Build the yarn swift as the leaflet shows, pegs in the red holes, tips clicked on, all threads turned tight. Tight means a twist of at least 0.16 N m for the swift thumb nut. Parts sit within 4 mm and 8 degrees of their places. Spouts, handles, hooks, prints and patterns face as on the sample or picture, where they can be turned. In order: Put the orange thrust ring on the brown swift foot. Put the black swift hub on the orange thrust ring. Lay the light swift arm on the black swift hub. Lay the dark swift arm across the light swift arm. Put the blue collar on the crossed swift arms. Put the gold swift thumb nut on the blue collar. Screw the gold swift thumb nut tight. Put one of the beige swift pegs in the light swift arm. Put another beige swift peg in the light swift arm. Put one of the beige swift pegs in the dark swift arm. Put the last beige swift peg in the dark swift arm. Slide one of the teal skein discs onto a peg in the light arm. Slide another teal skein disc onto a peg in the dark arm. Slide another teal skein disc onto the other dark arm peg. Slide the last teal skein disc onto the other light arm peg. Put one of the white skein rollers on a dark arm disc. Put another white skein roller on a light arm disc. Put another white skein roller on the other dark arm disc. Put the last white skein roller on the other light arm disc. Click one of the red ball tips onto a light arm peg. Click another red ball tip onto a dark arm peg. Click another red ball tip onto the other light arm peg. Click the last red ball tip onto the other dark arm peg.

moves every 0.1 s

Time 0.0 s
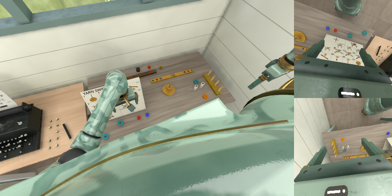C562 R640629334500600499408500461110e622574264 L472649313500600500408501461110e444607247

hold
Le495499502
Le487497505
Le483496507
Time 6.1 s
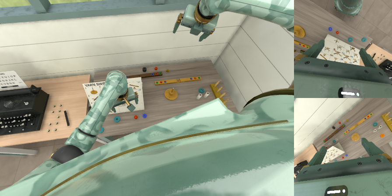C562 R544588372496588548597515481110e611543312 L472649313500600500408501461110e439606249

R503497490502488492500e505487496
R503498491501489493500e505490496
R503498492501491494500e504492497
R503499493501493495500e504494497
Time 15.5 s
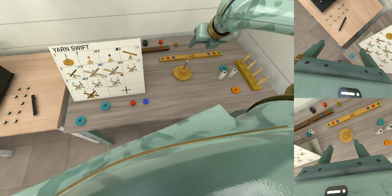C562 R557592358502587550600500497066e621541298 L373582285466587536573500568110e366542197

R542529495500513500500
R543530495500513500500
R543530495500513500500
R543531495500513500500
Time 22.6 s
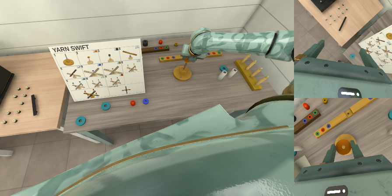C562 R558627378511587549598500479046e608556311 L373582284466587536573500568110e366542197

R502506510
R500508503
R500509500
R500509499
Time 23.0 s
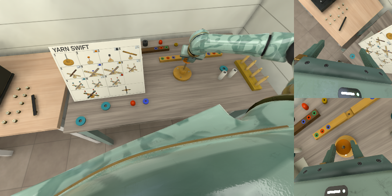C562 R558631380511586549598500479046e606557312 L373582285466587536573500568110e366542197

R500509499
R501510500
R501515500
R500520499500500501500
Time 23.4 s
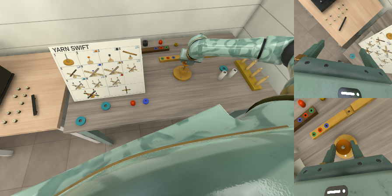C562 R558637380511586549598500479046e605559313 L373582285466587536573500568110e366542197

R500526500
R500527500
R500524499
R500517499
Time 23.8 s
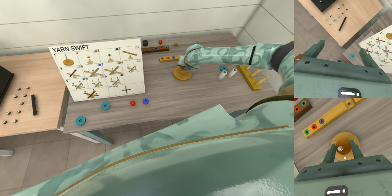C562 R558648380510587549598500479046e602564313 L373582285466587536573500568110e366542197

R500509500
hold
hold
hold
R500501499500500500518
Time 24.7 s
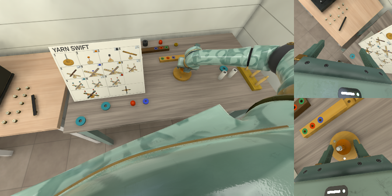C562 R558649380510586549598500479064e602566313 L373582285466587536573500568110e366542197

R500483500
R501472500500500500496
R500462500
R502457500500501500500
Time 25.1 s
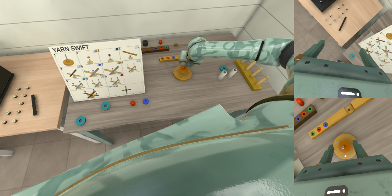C562 R558636380510586549598501479060e605561312 L373582285466587536573500568110e366542197

R506455501500503500500
R516461503500504500500
R530472506499506500500
R542484509499507500500
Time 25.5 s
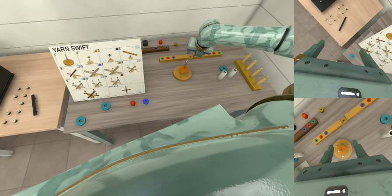C562 R567621382514587548596500472060e611553309 L373582285466587536573500568110e366542197

R546493511500507500500
R542501510500507500500
R533508507500506500500
R522509504500504499500
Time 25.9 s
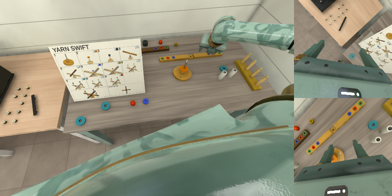C562 R584622385518587546593500463060e615550306 L373582285466587536573500568110e366542197

hold
hold
hold
R500500500
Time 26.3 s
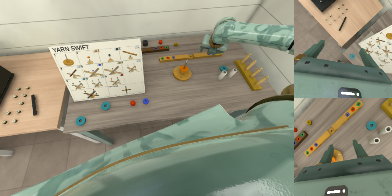C562 R585623386519587546593500463060e615550305 L373582285466587536573500568110e366542197

B500500501
B502497508
B506492520
B510486535
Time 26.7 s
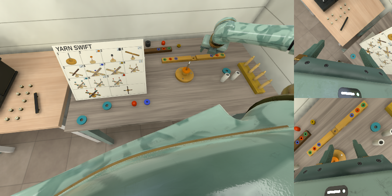C562 R585623386519587546593500463060e616550304 L373582285466587537573500568110e365542199

B514481548
B517477559
B519475567
B521473572
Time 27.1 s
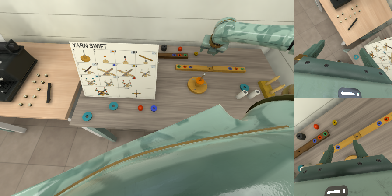C562 R585623386519587546593500463060e616550301 L373582285466587536573500568110e364542200

B522472574
R500500500 B521473571
B519475566
B517478560
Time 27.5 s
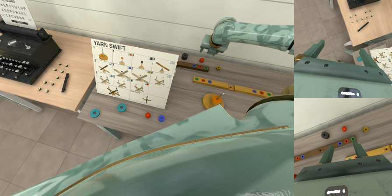C562 R585623385519587546593500463060e616550301 L373582284466587536573500568110e364542199

B514482549
L499500499 B511486536
B506491521
hold
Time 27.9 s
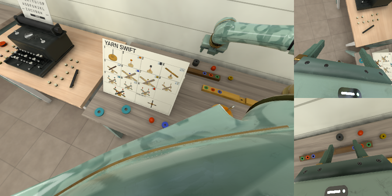C562 R585623385519587546593499463060e615550304 L373582284466587536573500568110e365542197

hold
hold
hold
hold
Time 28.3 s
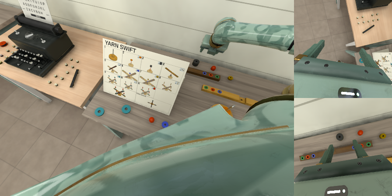C562 R585623385519587546593500463060e615550305 L373582284466587536573500568110e366542197

hold
hold
hold
hold
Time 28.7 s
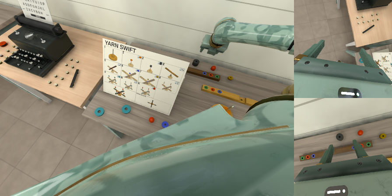C562 R585623386519587546593500463060e615550305 L373582285466587536573500568110e366542197

R500509506
R500520513
R500530521
R500535525
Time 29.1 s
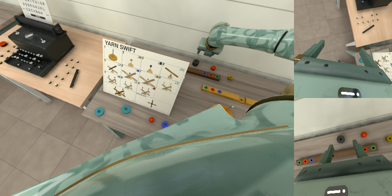C562 R585631391519587546593500463060e610555309 L373582285466587536573500568110e366542197

R499538525
R499537523501501500500
R500532516
R500525509
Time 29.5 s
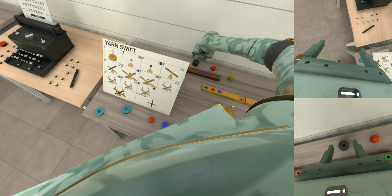C562 R585648400519587546592500462060e599565315 L373582284466587536573500568110e366542197

R501514504
hold
hold
hold
R499506499
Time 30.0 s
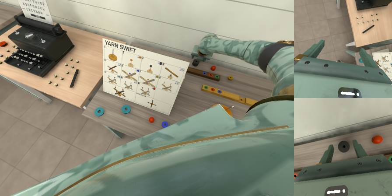C562 R585650401519587546592500462060e596567316 L373582285466587536573500568110e366542197

R498513499
R499517499
R500518499
R500516499
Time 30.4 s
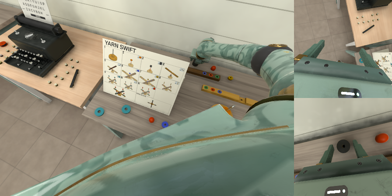C562 R584657401519587546592500462060e593571317 L373582284466587536573500568110e366542197

R500512499
R500506499
R500502500
hold
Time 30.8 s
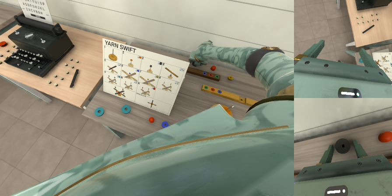C562 R584660401519587546592500462060e590573317 L373582284466587536573500568110e366542197

R500499500500500500460
R500499500500500500460
R500499500500500500460
R500499500500500500490
R500499499500500500490
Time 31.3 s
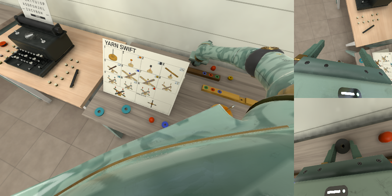C562 R584660401519587546592500462041e590573317 L373582284466587536573500568110e366542197

R501500499500500500490
hold
hold
hold
hold
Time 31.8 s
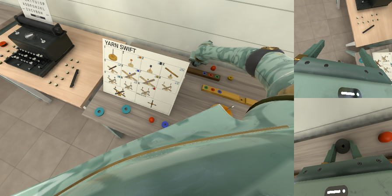C562 R584660401519587546592500462041e590573317 L373582284466587536573500568110e366542197

R499490498
R497480495
R494473488
R491470481
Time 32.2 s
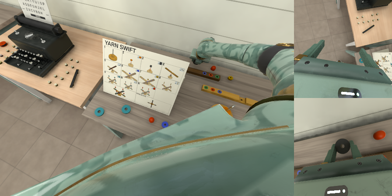C562 R583652397519586546593500462041e597569315 L373582284466587536573500568110e366542197

R489468477500500501500
R489468475
R490472477
R491478482
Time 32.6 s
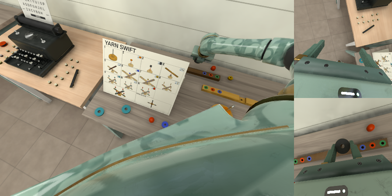C562 R578639388519586547593501462041e607561310 L373582285466587536573500568110e366542197

R494487490
hold
hold
hold
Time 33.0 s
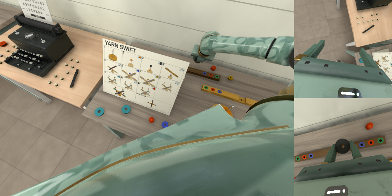C562 R577637386519587546593500462041e609559309 L373582284466587536573500568110e366542197

B500500499
R500499499 B497502490
B493506473
B488511455
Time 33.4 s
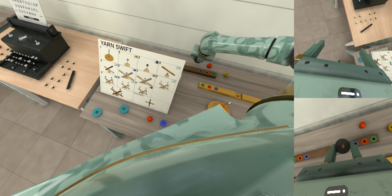C562 R577637386519587546592500462041e607559312 L373582284466587536573500568110e366542195

B485514444
B484515439
B485514441
B487511451
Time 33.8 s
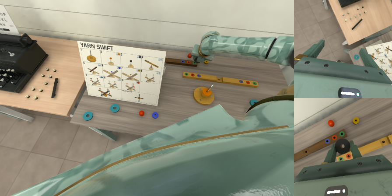C562 R577637386519587547593501462041e609559310 L373582285466587536573500568110e366542198

B491508466
B495504484
hold
hold
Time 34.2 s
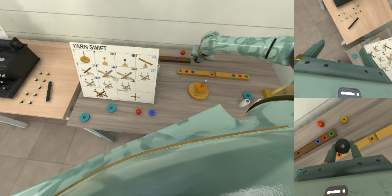C562 R577637386519587546593500462041e609559309 L373582285466587536573500568110e366542197

hold
hold
hold
hold
hold
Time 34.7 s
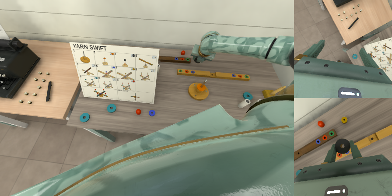C562 R577637386519587546593500462041e609559310 L373582285466587536573500568110e366542197

R500491492500502500500
R499483482500503500500
R497480469500505500500
R496482459500506500500
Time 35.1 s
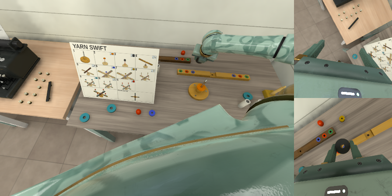C562 R576631379520586546591501458041e613555307 L373582284466587536573500568110e366542197

R496484453499506500500
R496485450499507500500
R496485450499507500500
R495486449499507499500
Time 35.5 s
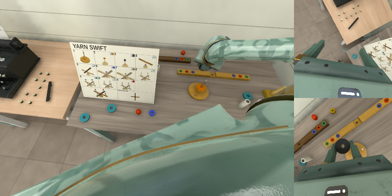C562 R575624358525586544586501450041e619549300 L373582284466587536573500568110e366542197

R495489451499507499500
R496493454499507500500
R498504465499505500500
R498512478499504500500
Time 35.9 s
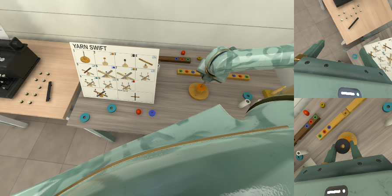C562 R573621341528587541582501442041e621546297 L373582285466587536573500568110e366542197

R499510490
R500504497
hold
hold
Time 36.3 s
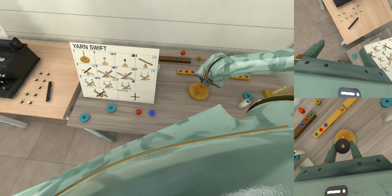C562 R573625337529587540580500440041e620548298 L373582284466587536573500568110e366542197

R506501507
R511502514
R513503516501500500500
R511505514
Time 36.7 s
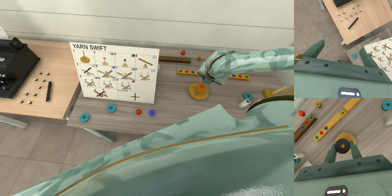C562 R576626342530587540580500440041e621547297 L373582284466587536573500568110e366542197

R507507508
R502508503
R500509500
R500508500
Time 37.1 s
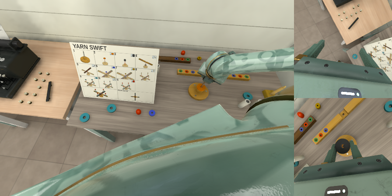C562 R578629344530587540580500440041e621548297 L373582284466587536573500568110e366542197

R500508499
R500509499
R500513500
R500517500
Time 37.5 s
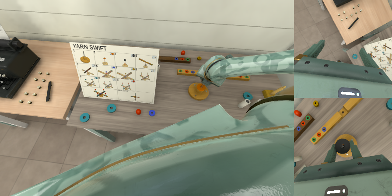C562 R578634344530587540580500440041e620550298 L373582285466587536573500568110e366542197

R500522500
R500525499
R500522500
R500516500
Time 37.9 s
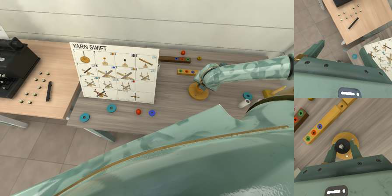C562 R578644344530587540580500440041e617556300 L373582284466587536573500568110e366542197

R501508499
hold
R500500500
hold
R500500500500500500517
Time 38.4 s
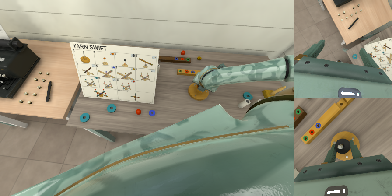C562 R578646344530586540580500440041e617557300 L373582285466587536573500568110e366542197

hold
hold
hold
R500498500
